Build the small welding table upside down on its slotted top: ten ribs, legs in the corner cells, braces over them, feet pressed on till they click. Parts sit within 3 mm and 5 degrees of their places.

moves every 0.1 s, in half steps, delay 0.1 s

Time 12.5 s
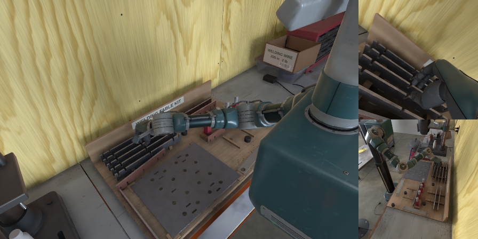C538 R453660423486598516436479574012t515533624i523560625m506560625r490540566l479539559e559624410

R501498497
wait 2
R501518497502500499500
R502536499
R502538499
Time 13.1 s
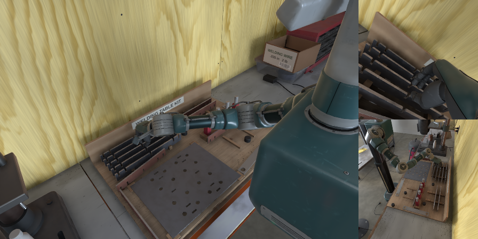C538 R453662423486598516436479574012t515533624i523560625m506560625r490540566l479539559e559625410

R500526500
R501522497
R501520497
R501516497
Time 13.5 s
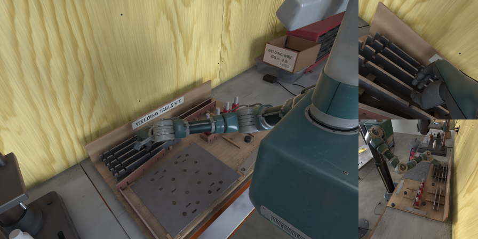C538 R453669423486598516436479574012t515533624i523560625m506560625r490540566l479539559e559627408

R499514496
R499510496
hold
hold
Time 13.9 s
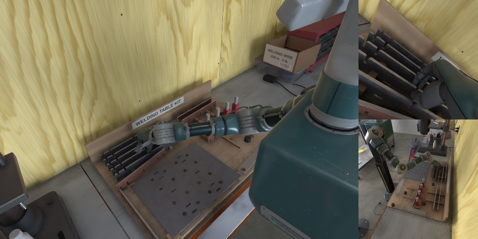C538 R453671423486598516436479574012t515533624i523560625m506560625r490540566l479539559e559628407

hold
Rt500502500i500497500m500497500
Rt500504500i500495500m500495500
Ri500494500m500495500
Rt500504501i500494500m500495500
Rt500498500i500495500m500495500
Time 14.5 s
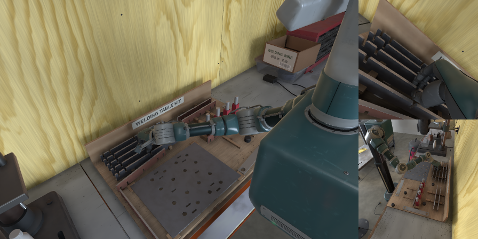C538 R453671423486598516436479574005t515536624i523556626m506556625r490540566l479539559e559628407

Rt501506498i500497498m500498498
Rt502513495i499495497m500496497r500500497l500500497
Rt502519493i498494497m500495496
Ri498493497m499493497r500500497l501500497
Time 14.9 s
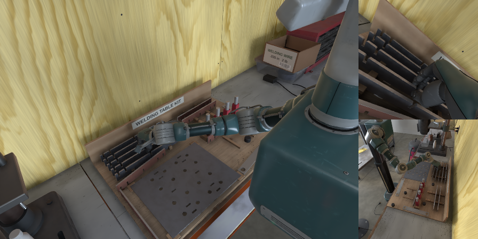C538 R453671423486598516436479574001t515537624i524554625m506554625r490540564l479539558e559628407

Ri498491496m499492496r500500497l501501498
Rr500500497l501501498
Rr500500497l500500498
Ri498492497r500500497l500500498
